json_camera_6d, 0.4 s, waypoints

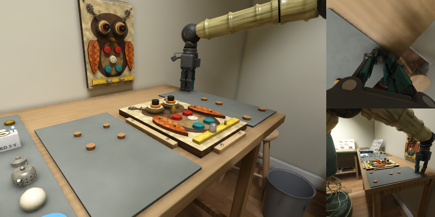R 115 -108 894, -3 94 34, 46 -29 84, 27. Camera 1008, 3 -94 -34
{"arm": {"position": [0.115, -0.108, 0.894], "rotation": [-0.888, -0.183, 0.421, 0.458, -0.286, 0.842], "gripper": 0.027}}

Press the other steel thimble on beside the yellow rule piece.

{"arm": {"position": [0.115, -0.105, 0.894], "rotation": [-0.888, -0.186, 0.421, 0.459, -0.286, 0.841], "gripper": 0.027}}
